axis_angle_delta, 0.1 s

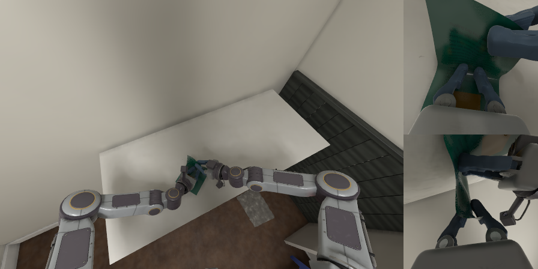R 412 -13 1003, 49 77 -42, -81 58 12, 1. L 402 7 936, 69 -51 -52, -59 -80 0, 12. Base. Head -6 60. Camera 226 -7 1603, 49 -5 -87, -10 -99 0

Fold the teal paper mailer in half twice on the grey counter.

right position: -0.7 0.5 0.4; rotation: 0.29 -0.95 -0.10 10.4; gripper: 0.0
left position: -0.1 0.1 -0.5; rotation: 0.68 0.72 -0.12 0.7
base: 0.0 0.0 0.0
head: -0.1 0.0
